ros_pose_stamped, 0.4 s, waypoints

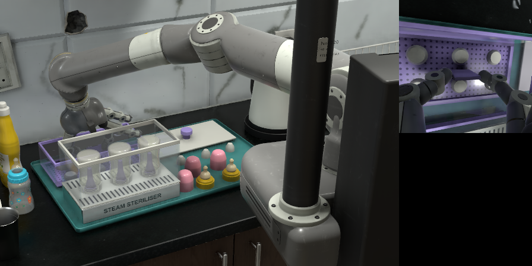R 756 367 59, 34 -20 -92, 23 -93 28, 42, tips 0 -34 176, 30 124 158, 0 31 178, -30 119 162. Base. Camera -810 524 874, 86 -25 -44, -27 -96 1
pose: {position: {x: 0.7558, y: 0.3667, z: 0.0595}, orientation: {x: 0.970, y: 0.138, z: 0.157, w: 0.123}}
gripper: {position: 0.0422}
thumb: {thumb_x: 0.0000, thumb_y: -0.0341, thumb_z: 0.1762}
index: {index_x: 0.0303, index_y: 0.1236, index_z: 0.1580}
middle: {middle_x: 0.0000, middle_y: 0.0314, middle_z: 0.1784}
ring: {ring_x: -0.0303, ring_y: 0.1192, ring_z: 0.1618}
base: {forward: 0.0000, left: 0.0000, turn_left: 0.000}

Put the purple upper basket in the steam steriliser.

pose: {position: {x: 0.7553, y: 0.3671, z: 0.1049}, orientation: {x: 0.970, y: 0.138, z: 0.157, w: 0.123}}
gripper: {position: 0.0258}
thumb: {thumb_x: 0.0000, thumb_y: -0.0256, thumb_z: 0.1742}
index: {index_x: 0.0303, index_y: 0.1103, index_z: 0.1684}
middle: {middle_x: 0.0000, middle_y: 0.0194, middle_z: 0.1747}
ring: {ring_x: -0.0303, ring_y: 0.1089, ring_z: 0.1695}
